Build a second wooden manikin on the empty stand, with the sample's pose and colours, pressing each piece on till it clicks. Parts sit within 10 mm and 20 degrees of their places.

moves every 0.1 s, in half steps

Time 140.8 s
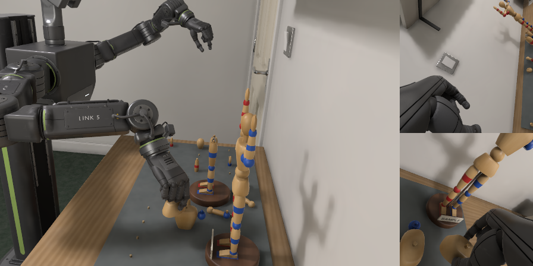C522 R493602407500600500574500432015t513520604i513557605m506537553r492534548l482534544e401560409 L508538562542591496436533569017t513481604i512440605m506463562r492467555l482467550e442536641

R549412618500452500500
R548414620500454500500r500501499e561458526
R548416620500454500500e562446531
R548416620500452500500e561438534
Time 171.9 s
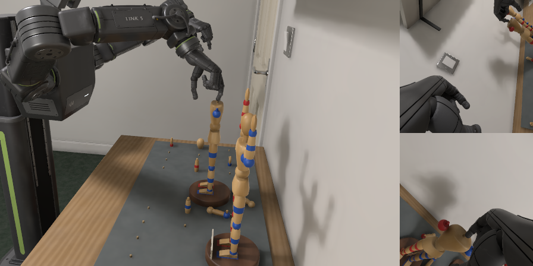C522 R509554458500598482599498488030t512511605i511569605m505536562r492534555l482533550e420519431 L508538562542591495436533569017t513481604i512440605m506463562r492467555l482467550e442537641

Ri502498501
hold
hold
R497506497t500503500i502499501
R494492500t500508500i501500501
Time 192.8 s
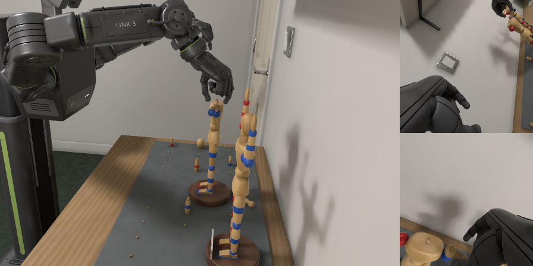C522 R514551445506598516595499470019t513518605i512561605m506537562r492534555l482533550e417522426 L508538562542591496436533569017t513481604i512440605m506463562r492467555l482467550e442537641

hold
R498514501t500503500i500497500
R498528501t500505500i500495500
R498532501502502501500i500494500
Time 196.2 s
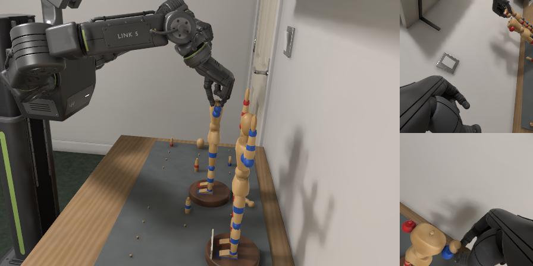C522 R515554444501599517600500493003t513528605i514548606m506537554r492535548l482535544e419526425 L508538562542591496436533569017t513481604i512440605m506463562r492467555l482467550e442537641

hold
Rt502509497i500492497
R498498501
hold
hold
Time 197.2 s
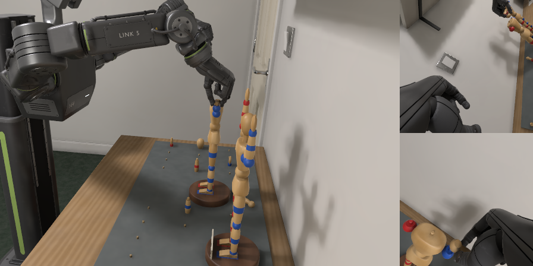C522 R515554444499599516600502494003t514528604i513548606m506537554r492535548l482535544e419526426 L508538562542591496436533569017t513481604i512440605m506463562r492467555l482467550e442537641

R498510501
R498510501
R498512499
R498512499
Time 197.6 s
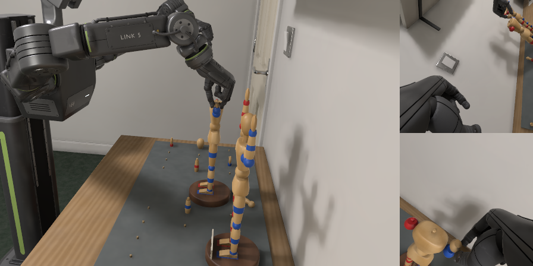C522 R515555444498599516600502496003t514528604i513548606m506537554r492535548l482535544e420527426 L508538562542591496436533569017t513481604i512440605m506463562r492467555l482467550e442537641

R498514499
hold
hold
hold
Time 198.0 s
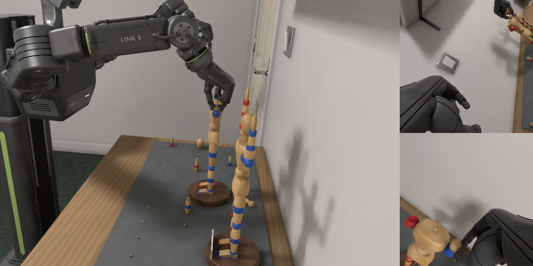C522 R515556444498599516600502496003t514528604i513548606m506537554r492535548l482535544e420527425 L508538562542591496436533569017t513481604i512440605m506463562r492467555l482467550e442537641

Rt500508498
hold
hold
hold
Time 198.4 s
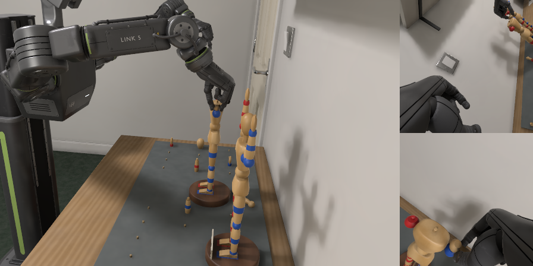C522 R515556444498599516600502496003t514527605i513548605m506537554r492535548l482535544e420527425 L508538562542591496436533569017t513481604i512440605m506463562r492467555l482467550e442537641

hold
R496504499
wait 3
Rt500506498i501494498
R496500499t500502499i500498499
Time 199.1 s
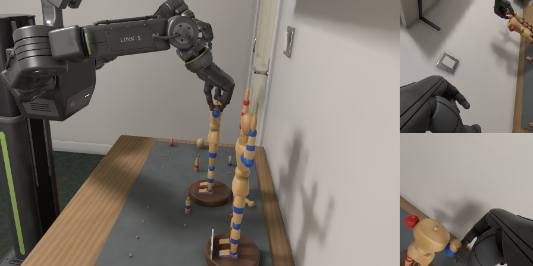C522 R515557444498599516600502496003t514527605i513548605m506537554r492535548l482535544e420528425 L508538562542591496436533569017t513481604i512440605m506463562r492467555l482467550e442537641

Rt500499500i500501500
Rt500499500i500501500
R496498501t500498500i500502500
R496496501t500497500i500502500
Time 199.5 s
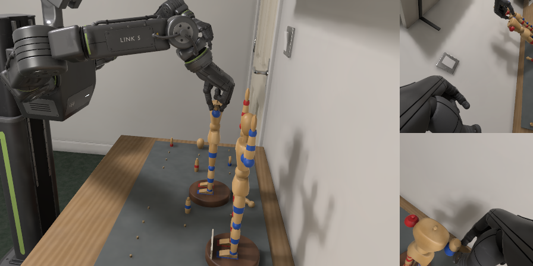C522 R515556444498599516600502495006t514526605i513550606m506537554r492535548l482535544e419528425 L508538562542591496436533569017t513481604i512440605m506463562r492467555l482467550e442537641

R496482501t499494500i499507500m500500501r500500501l500500501
R495472503498500499500t499492500i499510500m500500502r500498502l500498502
R487472509490496499500t499495500m500499506r500499505l501498503
R477482514482492497500l500499502
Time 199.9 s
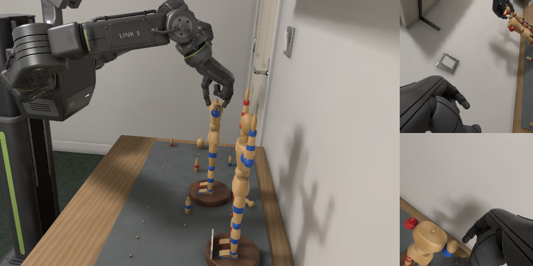C522 R514553444499599514600502496017t513519605i512559606m506537556r492534551l482533545e419526426 L508538562542591496436533569017t513481604i512440605m506463562r492467555l482467550e442537641

R467490520476490497500m499500505e479476500
R465496519474490497500r500500502l500500501
R473498515r500500502
R483500508490496499500m500500502l500500501
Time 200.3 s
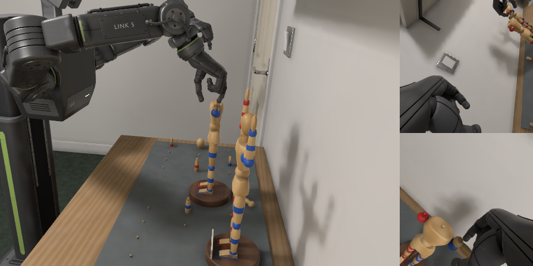C522 R510552447500600502600500501018t513518605i512561606m505537561r492534554l482533547e416523425 L508538562542591496436533569017t513481604i512440605m506463562r492467555l482467550e442537641

R493502504l500500501
Rm500500501l500500501
Rl500500501
R498500501l500500501
Rl500500502
hold
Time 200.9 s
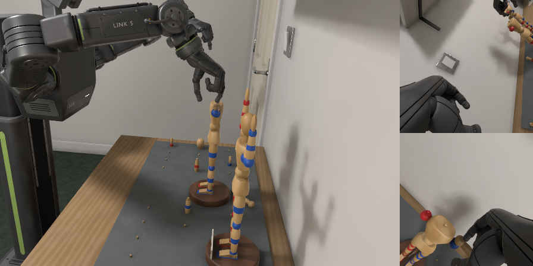C522 R509552447500600500600500501018t513518605i512561606m505536562r492534555l482533549e415523425 L508538562542591496436533569017t513481604i512440605m506463562r492467555l482467550e442537641

hold
R498500501
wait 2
R498504501
R498510501
R499518498
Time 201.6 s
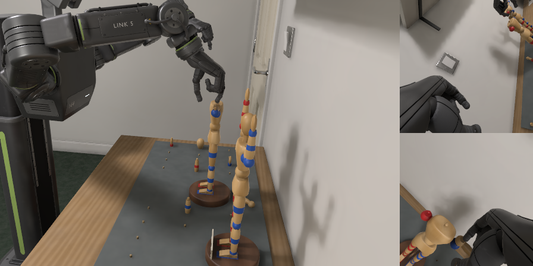C522 R510552447500600500600500501018t513518605i512561606m505536562r492534555l482533550e415523425 L508538562542591496436533569017t513481604i512440605m506463562r492467555l482467550e442537641

R499524496
R500524494
R500528494
R502528494
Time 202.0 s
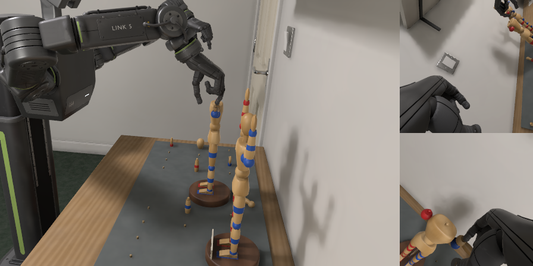C522 R510553447502600500600498501018t513518605i512561605m505536562r492534555l482533550e415524424 L507537562542591495436533569017t513481604i512440605m506463562r492467555l482467550e442537641

hold
hold
Ri501501501
hold
hold
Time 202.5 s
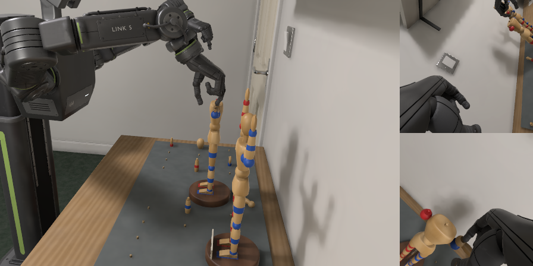C522 R510554446502600500600498501017t513518605i513559605m505536562r492534555l482533550e415525424 L507538562542591495436533569017t513481604i512440605m506463562r492467555l482467550e442537641

Ri500502501
hold
R499520498
R495508503i500503501
R494494507
R494486507
R494478505499498504500
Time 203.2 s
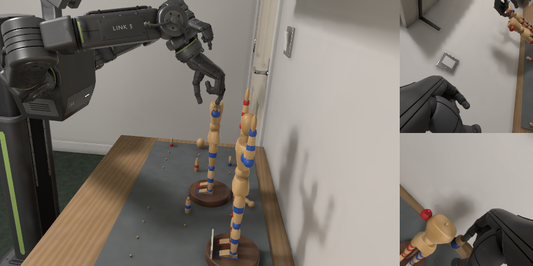C522 R510553447501600500600499501018t513518605i513561606m505536562r492534555l482533550e415524425 L508538562542591496436533569017t513481604i512440605m506463562r492467555l482467550e442537641

R485466500497492497500
R474458497492486491500i500499500e477488493
R464460494490478485500e462494481
R459468492487472480500
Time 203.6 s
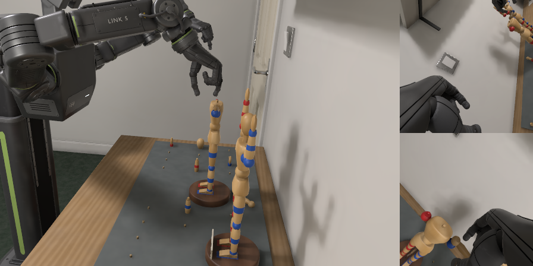C522 R507547447504600497600496508018t513518605i513562606m505536562r492534555l482533550e412523424 L508538562542591496436533569017t513481604i512440605m506463562r492467555l482467550e442537641

R457478492486468475500
R457484490487464473500
R455482489488462471500
R454480487488462471500
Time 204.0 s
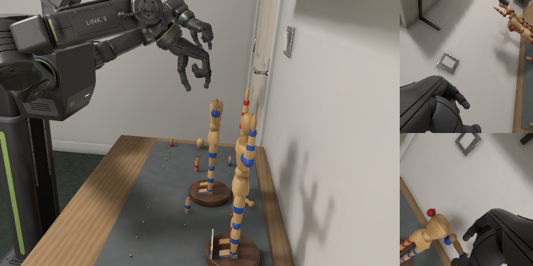C522 R501544445519598492595484526018t513518605i513561606m505536562r492534555l482533550e404527417 L508538562542591496436533569017t513481604i512440605m506463562r492467555l482467550e442537641

R453476484489464472500
R453474484491464472500
R458476486495468476500
R466480488496472478500
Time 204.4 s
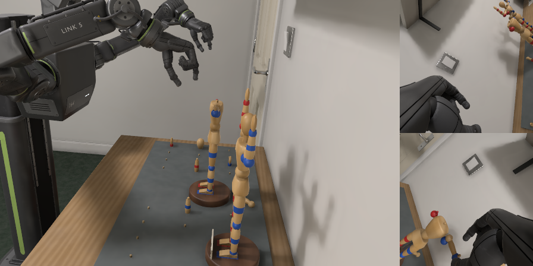C522 R495539442535593492585472545018t513518605i513561606m505536562r492534555l482533550e395534412 L508538562542591496436533569017t513481604i512440605m506463562r492467555l482467550e442537641

R475488493
hold
hold
hold
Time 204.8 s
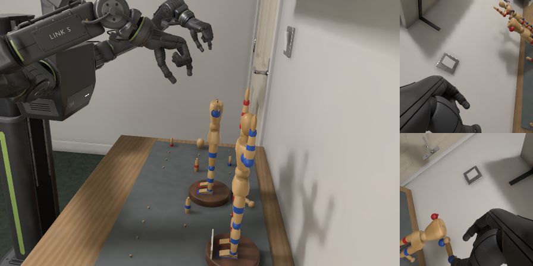C522 R492538441541591494579467552018t513518605i513561606m505536562r492534555l482533550e392537410 L508538562542591496436533569017t513481604i512440605m506463562r492467555l482467550e442537641

hold
hold
B497496506
B493489515
R496500499501500498500 B488481527
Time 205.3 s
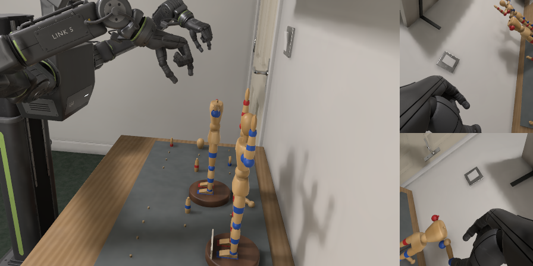C522 R493538443541591495578468553018t513518605i513561606m505536562r492534555l482533550e393537409 L506538564542591496434533568017t513481604i512440605m506463562r492467555l482467550e439537640

L493498496500500500500 B484473538
B480466548
B476459556
B473454564
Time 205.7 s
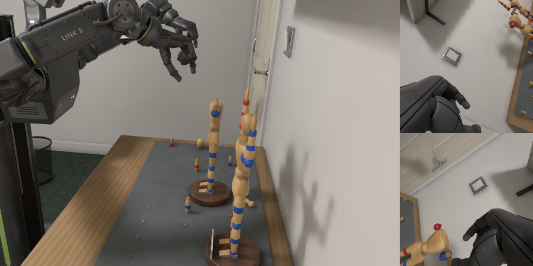C522 R495537448542591501570467563018t513518605i513561606m505536562r492534555l482533550e401537400 L492538569542591502426533559017t513481604i512440605m506463562r492467555l482467550e415536636

B470449571
B468445576
B468442579
B468441581
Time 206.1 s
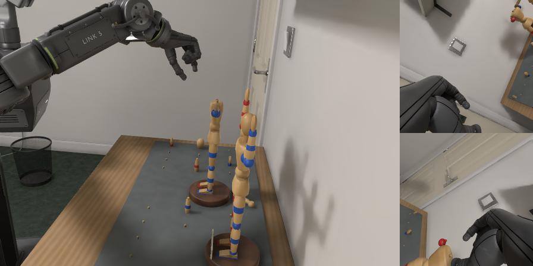C522 R497538454541591510555467577018t513518605i513561606m505536562r492534555l482533550e415537389 L467538572540591511415533541017t513481604i512440605m506463562r492467555l482467550e378536622

B467441581
B468443579
B469445576
B471449572
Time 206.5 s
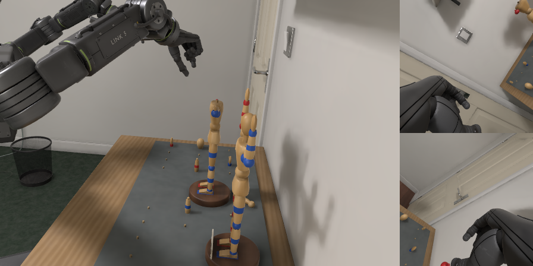C522 R497537463537591519535467588018t513518605i513561606m505536562r492534555l482533550e433537381 L441537571537591520408533520017t513481604i512440605m506463562r492467555l482467550e342537599

B473453565
B476459557
B479466548
B483473539
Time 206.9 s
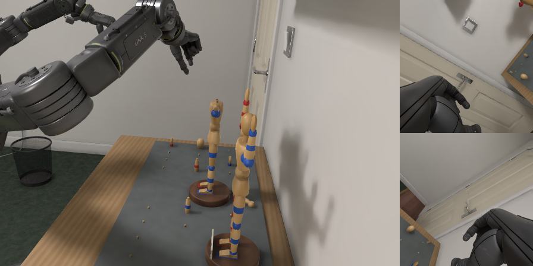C522 R495537469534591525521467592018t513518605i513561606m505536562r492534555l482533550e447537378 L423537567533591526406533505017t513481604i512440605m506463562r492467555l482467550e319537576

B488480528
B493488517
hold
hold
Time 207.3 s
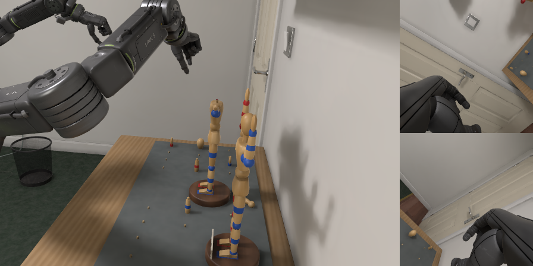C522 R495538472532591528514467593018t513518605i513561606m505536562r492534555l482533550e452537377 L416537564531591528406533498017t513481604i512440605m506463562r492467555l482467550e313537568

hold
hold
hold
R500524485499510498500t500499500
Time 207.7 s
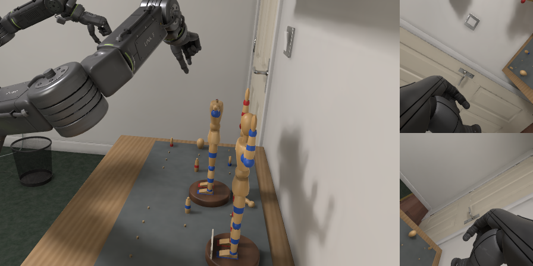C522 R495537472532591527514467593018t513518605i513561606m505536562r492534555l482533550e451537377 L415538564531591528406533499017t513481604i512440605m506463562r492467555l482467550e313537568

R500550477497518497500
R506580464493530494500
R512602453492538493500
R512614443492544493500
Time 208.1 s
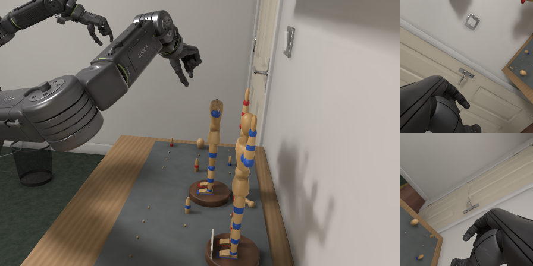C522 R496547468537591520526469592019t513517605i513561606m505536562r492534555l482533550e450543372 L415538565531591528406533499017t513481604i512440605m506463562r492467555l482467550e313537568

R508620436494548492500
R503618426500546492500
R499614418509544492500
R505608410516538494500
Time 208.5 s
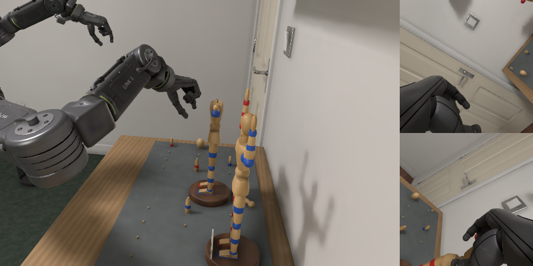C522 R498564458544589510544469584019t513517605i513561606m505536562r492534555l482533550e445555364 L415538565531591528406533499017t513481604i512440605m506463562r492467555l482467550e313537568

R515602404521534500500e432600439
R533598408525528507500e434592449
R551596419527524516500e446568463
R568596437524518524500e475524484
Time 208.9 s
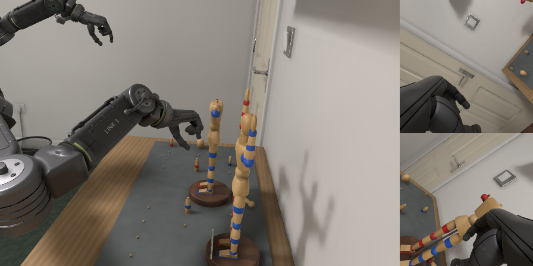C522 R501580444545588512559460571019t513517605i513561606m505536562r492534555l482533550e435569355 L415538564531591528406533499017t513481604i512440605m506463562r492467555l482467550e313536568

R582596453520514531500e502484499
R592594479514508537500e541448524
R597592503507506540500
R601588525503504538500
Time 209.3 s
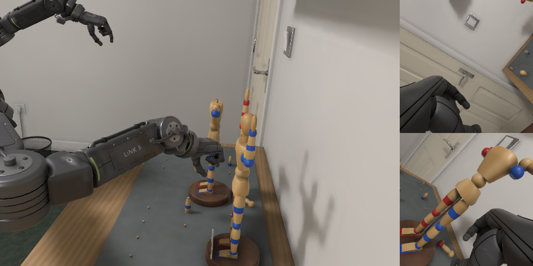C522 R515597437528594519571466562019t513517605i513561606m505536562r492534555l482533550e438565357 L415538564531591528406533499017t513481604i512440605m506463562r492467555l482467550e313537568

R605584541502504536500
R605584547503506534500e600454623
R606580545503506532500
R595572540497504530500
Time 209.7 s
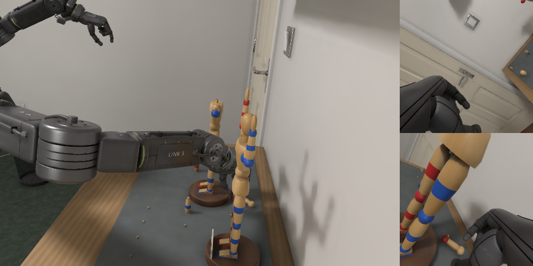C522 R531611443508598520578481560019t513517605i513561606m505536562r492534555l482533550e453556374 L416538564531591528406533499017t513481604i512440605m506463562r492467555l482467550e313536568

R580560532494498529500
R559542526488494526500
R536528519489492522500
R516514515
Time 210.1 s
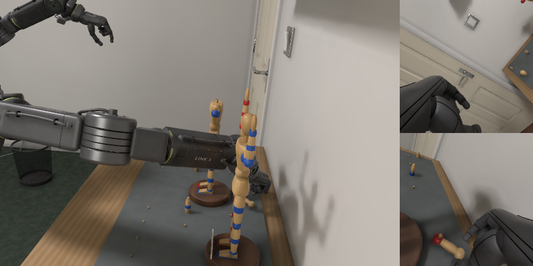C522 R542619446492599515579497561019t513517605i513561606m505536562r492534555l482533550e462560394 L416538564531591528406533499017t513481604i512440605m506463562r492467555l482467550e313536568

R505506510496496507500
hold
hold
hold
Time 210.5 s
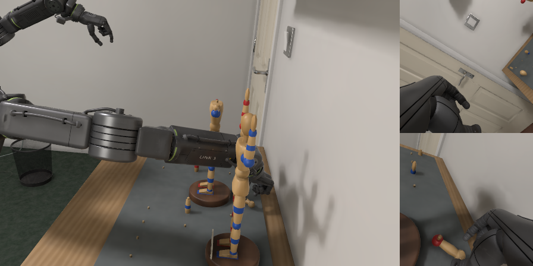C522 R543620447489599513578500563019t513517605i513561606m505536562r492534555l482533550e464561399 L415538564531591528406533499017t513481604i512440605m506463562r492467555l482467550e313536568

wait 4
R498500501
hold
hold
R497514503t500505500i500494500
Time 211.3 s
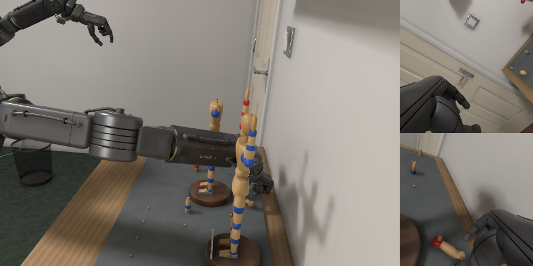C522 R543620447489599513578500563019t513517605i513561606m505536562r492534555l482533550e464561399 L416538564531591528406533499017t513481604i512440605m506463562r492467555l482467550e313536568

R497528503502500501500
R497532503t500505500i500494500
R498528501t500505500i500493500
R498518501t500504500i500494500
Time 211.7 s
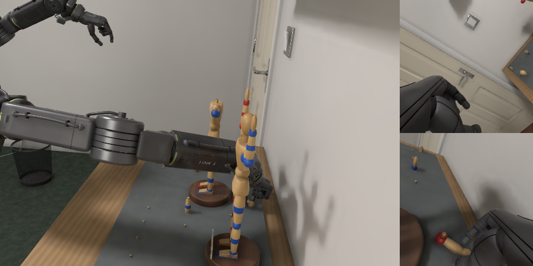C522 R543624448489598514578500563009t513524605i513553606m505536562r492534555l482533550e464563400 L416538564531591528406533499017t513481604i512440605m506463562r492467555l482467550e313536568

Rt499504500i500493500
Rt500504500i501493500
Rt500505500i501493500
Rt500502499i500496498
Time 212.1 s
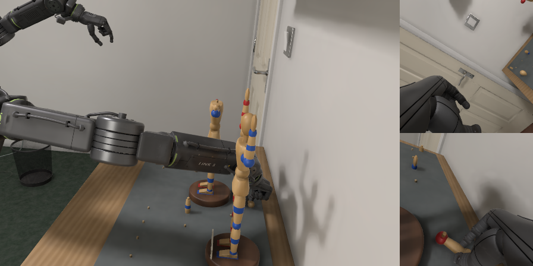C522 R543624448489598514578500563004t513526605i514548607m505536562r492534555l482533550e464564400 L415538564531591528406533499017t513481604i512440605m506463562r492467555l482467550e313536568

R498502499t501506498i501492497m500500499r500500499l501500499
Rt501508497i502491496m500500497r500500497l501500498
Rt501510497
Rm500500497l500500498
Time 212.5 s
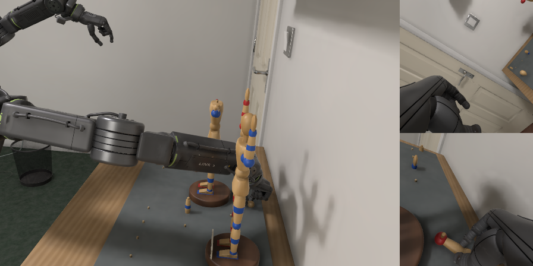C522 R543625448489598514578500563003t513527604i514547606m505537560r492534553l482533548e464564401 L416538564531591528406533499017t513481604i512440605m506463562r492467555l482467550e313536568

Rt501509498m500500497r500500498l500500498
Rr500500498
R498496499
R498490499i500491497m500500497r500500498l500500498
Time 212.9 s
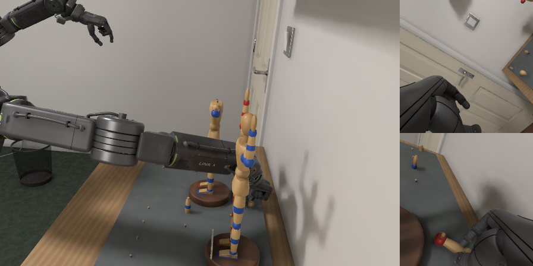C522 R543625448489598514578500563003t513527605i514547606m505537557r492534551l482533546e464564401 L416538564531591528406533499017t513481604i512440605m506463562r492467555l482467550e313536568

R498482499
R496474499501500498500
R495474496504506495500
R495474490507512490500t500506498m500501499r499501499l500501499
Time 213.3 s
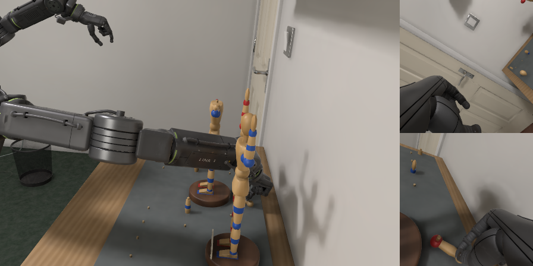C522 R543621448490598515579499562000t514532603i514542604m505537555r492534549l482533545e464562399 L416538565531591528406533499017t513481604i512440605m506463562r492467555l482467550e313536568

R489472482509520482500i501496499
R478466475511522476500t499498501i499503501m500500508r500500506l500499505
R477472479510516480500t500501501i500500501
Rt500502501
